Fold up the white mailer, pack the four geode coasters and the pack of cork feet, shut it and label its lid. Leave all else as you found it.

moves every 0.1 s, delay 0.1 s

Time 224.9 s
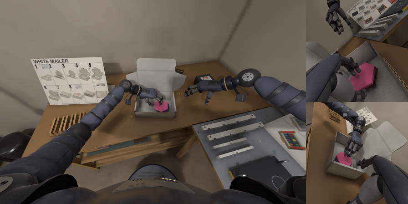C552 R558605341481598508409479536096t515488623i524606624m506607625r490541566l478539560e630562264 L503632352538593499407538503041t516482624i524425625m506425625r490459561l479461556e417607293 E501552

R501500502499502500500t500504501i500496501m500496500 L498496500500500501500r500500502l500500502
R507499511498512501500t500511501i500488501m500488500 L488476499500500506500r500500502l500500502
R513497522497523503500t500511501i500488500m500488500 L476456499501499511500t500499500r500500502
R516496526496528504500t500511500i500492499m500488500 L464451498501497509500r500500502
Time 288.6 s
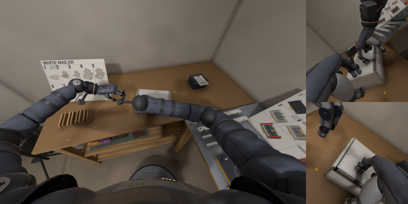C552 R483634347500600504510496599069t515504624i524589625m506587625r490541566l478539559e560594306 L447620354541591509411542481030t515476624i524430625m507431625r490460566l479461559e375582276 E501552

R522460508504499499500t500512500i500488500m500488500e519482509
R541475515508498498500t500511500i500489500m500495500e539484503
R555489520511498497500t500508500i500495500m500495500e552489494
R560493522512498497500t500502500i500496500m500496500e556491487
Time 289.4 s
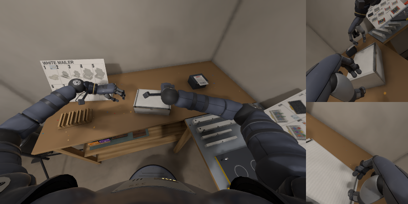C552 R522618361506595530504469595029t515525624i523568625m506569625r490541566l478539559e599583297 L447620354541591509412542481030t515476624i524430625m507431625r490460566l479461559e375582276 E501552

R560496522512497497500t500507499i500497500m500497499r500500498l500500499e544488468
R561498522512498498500t499495501i501503501m500504501r500500501l500500502e539488467
R560501522513498498500m500503501e534490467
R560503521513498497500e528492468
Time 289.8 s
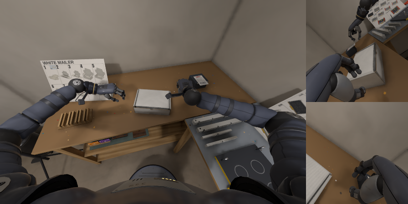C552 R545616370509589545499454589021t515530623i523566625m506566624r490540565l478539558e612579287 L447620354541591509411542481030t515476624i524430625m507431625r490460566l479461559e375582276 E501552

R560505521513498497500e522494471
R560506522513497497500
R560507523513497497500
R559507522513498498500
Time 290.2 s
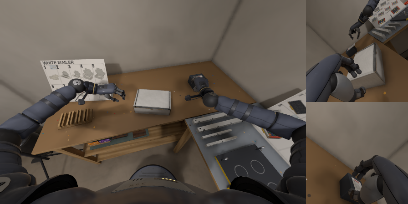C552 R571618380511578562493439579029t515525624i524569625m506569625r490540566l479539560e622576274 L447620354541591509411542481030t515476624i524430625m507431625r490460566l479461559e375582276 E501552

R556507521512498498500e503508488
R553507519511498497500
R544505516509498497500
R524504508505499499500
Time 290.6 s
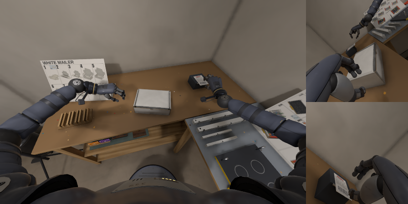C552 R598620390511564576487425565029t515525624i524569625m506569625r490540566l479539560e623581268 L447620354541591509411542481030t515476624i524430625m507431625r490460566l479461559e375582276 E501552

R507501503
hold
hold
hold
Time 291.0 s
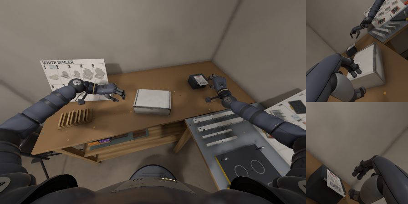C552 R602621392511562578487424563029t515525624i524569625m506569625r490540566l479539560e623582268 L447620354541591509411542481030t515476624i524430625m507431625r490460566l479461559e375582276 E501552

R500499500
hold
R500499499
R500499499
hold
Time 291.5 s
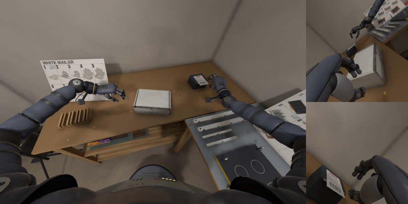C552 R602621392511562578487424563029t515525624i524569625m506569625r490540566l479539560e623582268 L447620354541591509411542481030t515476624i524430625m507431625r490460566l479461559e375582276 E501552

hold
R501517499
R501532499500499500500
R500535502
R499527508
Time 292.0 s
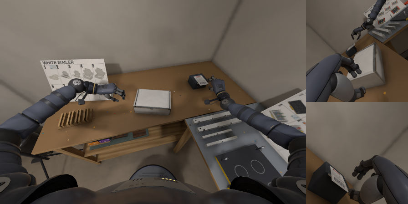C552 R602629392510562578486424563029t515525624i524569625m506569625r490540566l479539560e619587269 L447620354541591509411542481030t515476624i524430625m507431625r490460566l479461559e375582276 E501552

R497517515
R495507520
R494503523
R494502522
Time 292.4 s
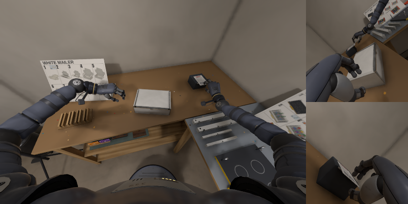C552 R601635399510562578486424563029t515525624i524569625m506569625r490540566l479539560e612591276 L447620354541591509411542481030t515476624i524430625m507431625r490460566l479461559e375582276 E501552

R497500514
hold
R501500500
hold
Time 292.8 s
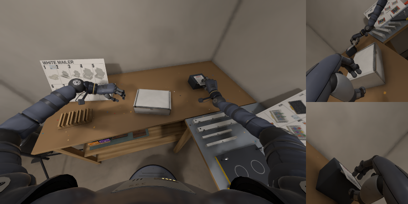C552 R600636404510562578486424563029t515525624i524569625m506569625r490540566l479539560e610592279 L447620354541591509411542481030t515476624i524430625m507431625r490460566l479461559e375582275 E501552

hold
Rt500504500i500495500m500495500
hold
Rt500504500i500494500m500494500
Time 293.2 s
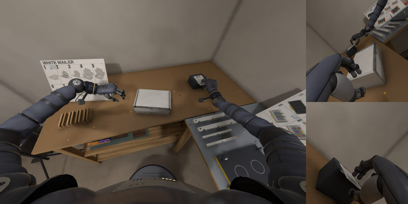C552 R600636404510562578486424563027t515525624i524568626m506568626r490540566l479539560e610592279 L447620354541591509411542481030t515476624i524430625m507431625r490460566l479461559e375582276 E501552

Rt500504500i500494500m500494500
Ri500494500m500495500
Rt500503501i500494500m500494500
Rt500503501i500494500m500494500
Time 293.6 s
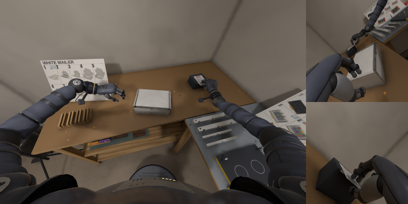C552 R600636404510562578486424563013t515531624i524559626m506559626r490540566l479539560e610592280 L447620354541591509411542481030t515476624i524430625m507431625r490460566l479461559e375582276 E501552

Rt500505500i500494500m500494500
Rt500507499i499499499m500494499
Rt500507499
Rm500499499
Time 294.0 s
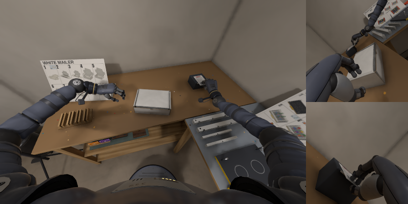C552 R600636404510562578486423563005t515534625i524556626m506553626r490540566l479539560e610592280 L447620354541591509411542481030t515476624i524430625m507431625r490460566l479461559e375582276 E501552

Rt501509497i499494499m500495498r500500499l500500499
Rr500500498l500500498
hold
R499501501r500500498l501500498
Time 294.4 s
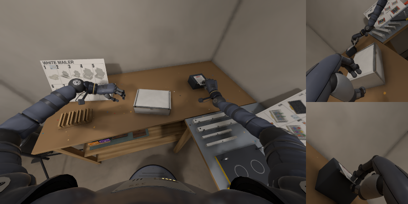C552 R600635404510562578486423563003t515536624i523554626m507554626r490540564l478539558e610592280 L447620354541591509411542481030t515476624i524430625m507431625r490460566l479461559e375582276 E501552

R499495504t500509497i499495498m499495497
R498488506t501510497m499495497r500501498l500500498
R499481503t501511497i499495498e507490499
R500477497t502510497i499495498m500496498r500501498l500501498e513488493
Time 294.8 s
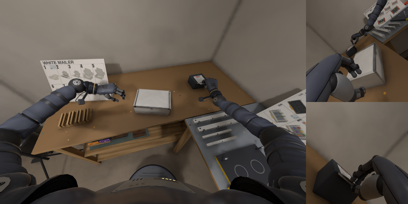C552 R600632405510562578486423563000t515539623i523552625m506551625r490541562l479540556e611590280 L447620354541591509411542481030t515476624i524430625m507431625r490460566l479461559e375582276 E501552

R502470492502499500500i499494498m500495498r500500498
R503464489504499501500t502510496m499494497r500500498l501501498
R503462490505500501500t502511496i499493498m499493497r500501498
R502466492504500501500t502513495i498493497r500501498l500500498
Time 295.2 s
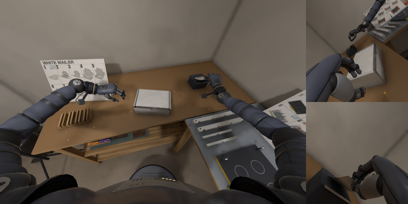C552 R600621402510560580486422561000t515540623i523551625m506551625r490541560l479541554e616586275 L447620354541591509411542481030t515476624i524430625m507431625r490460566l479461559e375582276 E501552

R501479496t502514495i498492497m500493497r500501498
R500492499501500500500t502516494m499492496r500501498l500501498
hold
Rt502517493i498491496m499491495r499500498
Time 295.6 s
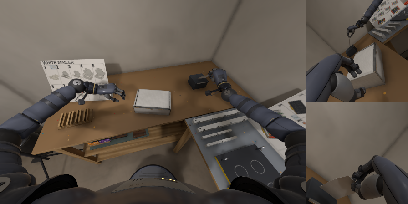C552 R601611400509557582487419558000t515540623i523551625m506551625r490543558l478541552e620583272 L447620354541591509411542481030t515476624i524430625m507431625r490460566l479461559e375582276 E501552

R496500498 L503499502t500496500i500503500m500504500
R475498491501503501500 L517496516500501501500t500495500i500504500m500505500
R452496483502505502500e498502502 L533493531499502503500m500505500
R441498480501506502500t502518492i497491496r500501499e494505506 L541493538499502504500t500496500i500504500m500505500
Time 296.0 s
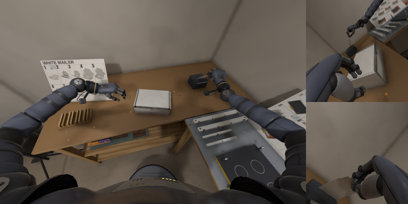C552 R594610398511556582489418557000t515540623i524550625m506551625r489542556l478542551e620583273 L452619358541591508411542481023t515472624i524433625m507435625r490460566l479461559e381583284 E501552

R441497480501507501500t503521491i497490495m499490494e489511509 L541496539499502504500t500496500i500504500m500505500
R440496479501507501500t503523490i496488495m499488494e483517512 L541500538500502504500t500496500i500504500m500505500
R440495478502506502500t503524489i496487494m499488493e478520515 L538503535500501504500t500496500i500504500m500505500
R440496479502506502500e472523516 L524502522t500496500i500504500m500505500
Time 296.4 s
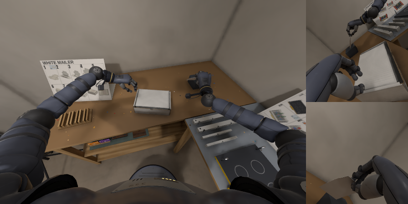C552 R571609390517555582496417556000t515541623i523551625m506550625r490543556l478542551e616587275 L468618372536593505408537484014t515468624i524438625m507440625r490460566l479461559e394583298 E501552

R441497479502506501500e466525518 L508501507501500501500t500496500i500504500m500505500
R440497479502506501500t504521491i499488495m501490495e460526518 Lt500496500i500504500m500506500
R439499478501507502500t503518493i500490496m501492496l500500499e454526518 Lt500496500i500504500
R440501479501507502500t502516494m500493496e449525516 Lt500496500i500504500
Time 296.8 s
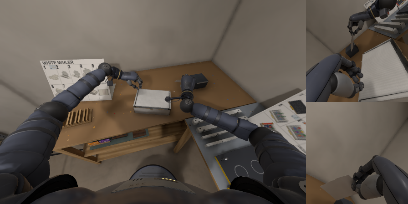C552 R546607381523553582503416554000t515541623i522551625m506550625r490543556l478542551e602598283 L474619378534594505407534484004t515463624i524442625m507447626r490460566l479461559e401582303 E501552

R441503480502506502500i498491496e445524514 Lt499496500i500505500
R441504480502506502500t501517493e442521511 Lt499496500i500505500
R441503479502507501500e439517508 L500499500t500493498i499503499m499504498
R440503479502507501500e437513505 Lt502482492i497508496m499509495r500499498l500500498
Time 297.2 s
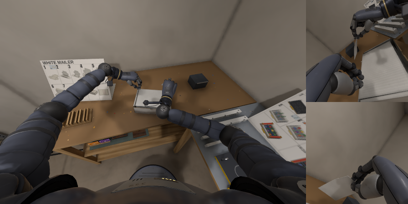C552 R520608372529552580511415551000t515540624i523550625m507550625r490543555l478542550e578608289 L474619378534594506407534484000t515459625i524448626m507449626r490460566l479461559e401582303 E501552

R444503480501506502500e440508502 Lt504472486i496512494m498514492r500500497l501500497
R465502488t501518492m498491495 L500500500t504470484i497514493m498515491r500500497
R489501496t502521491i497489495m498490495 Lt504472485r500500497l501499497
R501501500500500500500t502523489i497488494m499489493 Lm497513492r500500497
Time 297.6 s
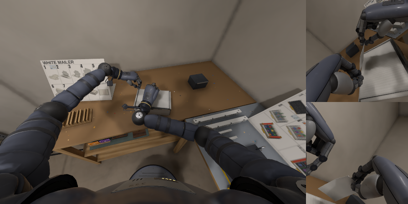C552 R499609364535551578516414549000t515540623i523550625m506551625r490543555l478542550e556612291 L474619378534594506408535484000t517454623i526451624m507451625r491460563l479461557e402582303 E501552

Rt502516494i498491496m500492496 Li493510495r500500497l500500498
R500500500500499499500 L502500500r500500497l500500498
R499503501498495494500 L508502500l500500498
R500506502495492489500 L517505501t503477487i496513494r499499498l500499498
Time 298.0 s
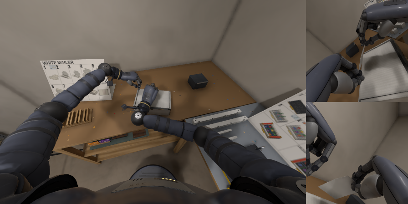C552 R498610364535551579514414549000t515540624i523550625m507551625r490543555l478542550e557612291 L474619378534594506408535484000t516451622i524449625m506452624r491460559l479460553e402582304 E501552

R502509502496494492500 L523506501r499499498
R502512501 L524505501l500499499
R500516496 L522505500500499500500i495511494r500499499l500499499
R498518491 L520506500i494510495l500499499
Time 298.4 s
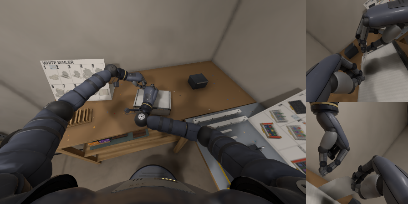C552 R498614365534551579503416554000t515540624i523550625m507551625r490543555l478542550e559612290 L483621378534594506407534484000t516450622i526451624m506452624r490459557l478459552e407584306 E501552

R498519488 L519509499r500498499
R500518488 L520511500i495511495
R500520487e499506493 L520512500i497514493
R500520488501501501500e498505493 L518511500
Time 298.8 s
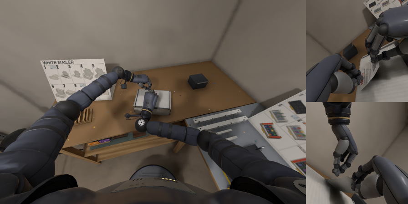C552 R498621361534551579503416554000t515540624i523550625m507551625r490543555l478542550e559615287 L491625378534594506408534483000t515450621i522448625m506452624r490457556l478458551e412585307 E501552

R499520490 L511507500
R499518493
R500510496
hold
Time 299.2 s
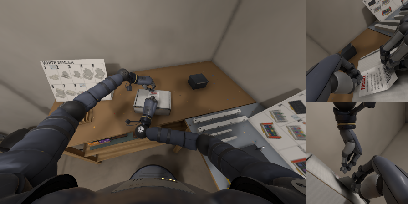C552 R498630356534551579504415553000t515540624i523550625m507551625r490543555l478542550e558617283 L496628378534594506408534483000t515450622i521446625m506452624r490457556l478458551e416586308 E501552

L500500499
R500500500
L501501500
L506505501
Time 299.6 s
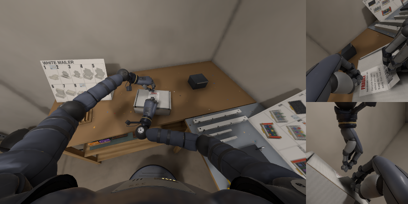C552 R498631356534551579504415553000t515540624i523550625m507551625r490543555l478542550e558617283 L496628378534594506408534483000t515450622i521446625m506452624r490457556l478458551e415586308 E501552

L511509501
L508514500
L503515500
L500510500
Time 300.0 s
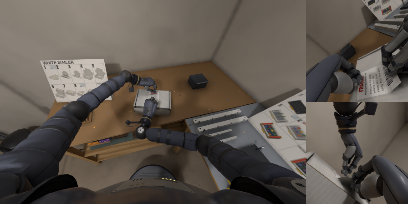C552 R498631356534551579504415553000t515540624i523550625m507551625r490543555l478542550e558617283 L499632378534594506408534483000t515450622i521446625m506452624r490457556l478458551e418588308 E501552

hold
Rt502520491i497490495m499490494 L500499500
Rt502522490i497489495m499489494 L500493498
Rt501517493i498491496m498492495 L499492490
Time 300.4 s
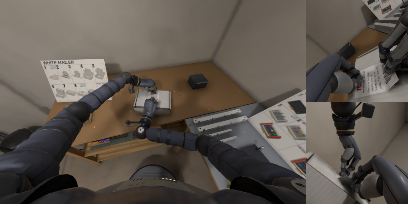C552 R498631356534551579504415553000t515540624i523550625m508551625r490543555l478542550e558617283 L499633378534594506408534483000t515450622i521446625m506452624r490457556l478458551e418588308 E501552

L498496483
L498506487
L500512495
L501510499
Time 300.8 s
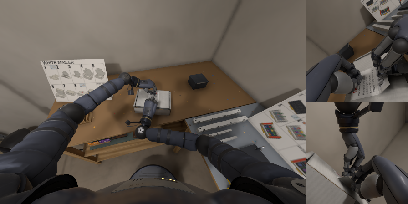C552 R498631356534551579504415553000t515540624i524550625m505551625r490543555l478542550e558617283 L499633374534594506408534483000t515450622i521446625m506452624r490457556l478458551e415590306 E501552

hold
L501499500
L500493498
L500492491
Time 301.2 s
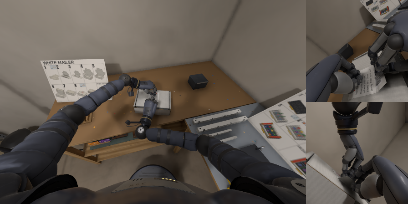C552 R498631356534551579504415553000t515540624i524550625m505551625r490543555l478542550e558617283 L499633373534594506408534483000t515450622i521446625m506452624r490457556l478458551e414589306 E501552

L499495483
L499503486
L499507495
L500509500
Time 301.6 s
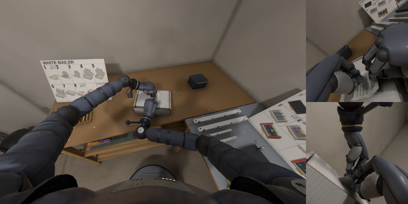C552 R498631356534551579504415553000t515540624i524550625m505551625r490543555l478542550e558617283 L499631369534594506408534483000t515450622i521446625m506452624r490457556l478458551e410589304 E501552

L501510501
L500511500
Rt502518493i497490496m500491495 L500514500
Rt502520491i497489495m500489494 L500515500
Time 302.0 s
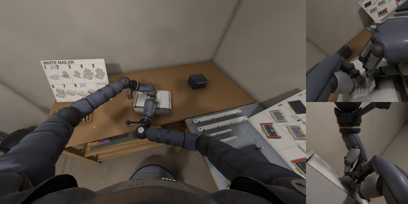C551 R498631357534551579504415553000t515540624i524550625m505551625r490543555l478542550e558617284 L499633369535593507408536484000t515450621i521446625m506452623r490457556l478458551e411591304 E501552

Rt502523490i496487494m500488494
Rt502524489
hold
Rt502519492i498490495m497491495
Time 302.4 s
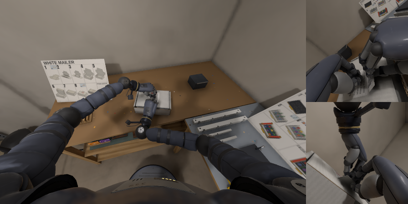C551 R498631357534551579504415553000t515540624i522550625m508550625r490543555l478542550e558617284 L499634369535593508408536484000t515450621i521446625m506451623r490457556l478458551e410591304 E501552

Rt501507498i500497499m499497499
Rt500499500i501501500m501501500
Rt500498500i501502500m501502500
R500500501t500497500i500504500m501503500
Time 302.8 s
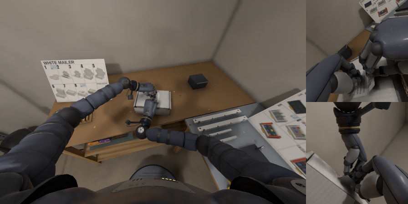C551 R498631357534551579504415553000t516539624i522550625m508551626r490543555l478542550e558617284 L499633369535593508408536484000t515450621i521446625m506451623r490457556l478458551e410591304 E501552

Rt500497499i500505500m500504499
Rt500492500i501510501m501511500r500498504l501498502
Rt499492500m499509500l501498505
Rt499493499m499505500r500498507
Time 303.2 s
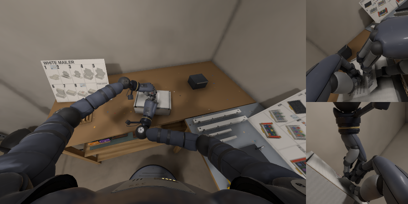C551 R498631357534551579504415553009t516533624i523556625m509557625r490543556l478541551e558618284 L499633369535593508408536484000t515450621i521446625m506451623r490457556l478458551e410591304 E501552

Rt499495500m498501500r500500504l500499506
Ri500501500m498500500r500500502
Rr500500502l501500503
Rt498496501r500500502
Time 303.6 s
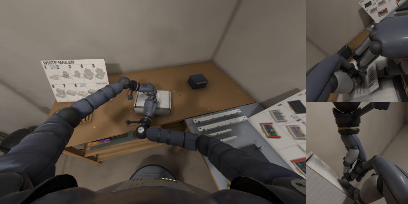C551 R498630357534550579504415552018t516529624i523562626m507562625r490541563l478539558e558617284 L499634369535593508408536484000t515450621i521446625m506451623r490457556l478458551e410591304 E501552

Rr500500502
Rr500500502l500500501
R499501499
R499500497r500499501
R498499494
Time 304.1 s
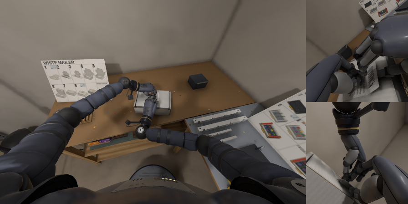C551 R498630356534550579504415552019t515528624i523562626m506562625r490541566l479539560e558617284 L499633369535593508408536484000t515450621i521446625m506451623r490457556l478458551e410591304 E501552

R498498491
R498498488
R500499492t500503500
R501500497t501506500
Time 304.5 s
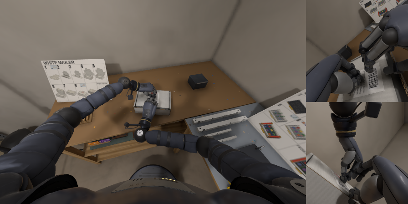C551 R497629352534551579504415553022t514525625i523562626m506562625r490540566l479539560e558618283 L499634370535593508408536484000t515450621i521446625m506451623r490457556l478458551e410591304 E501552

hold
hold
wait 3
R500502503
R500503505
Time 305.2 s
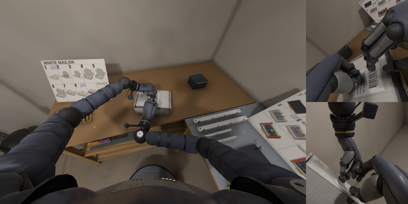C551 R497629351534551579504415553016t515531625i523562626m506562625r490540566l479539560e559619282 L499634369535593508408536484000t515450621i521446625m506451623r490457556l478458551e410591304 E501552

R501503505
hold
hold
hold
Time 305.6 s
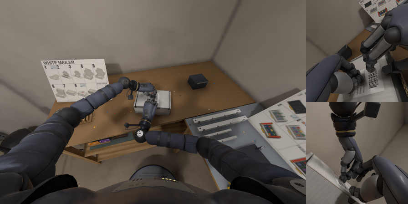C551 R497629352534551579504415553016t515531625i523562626m506562625r490540566l479539560e558619282 L499634369535593508408536484000t515450621i521446625m506451623r490457556l478458551e410591304 E501552

R499500499
R498499496499501500500
R497499495
R497499495500501500500
R498499495
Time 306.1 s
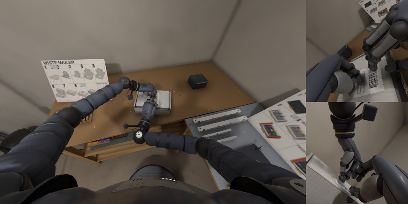C551 R496628349535551579505415553016t515531625i523562626m506562625r490540566l479539560e557619281 L499634369535593508408536484000t515450621i521446625m506451623r490457556l478458551e410591304 E501552

R500499495e500500501
R500499495
R500498496
hold
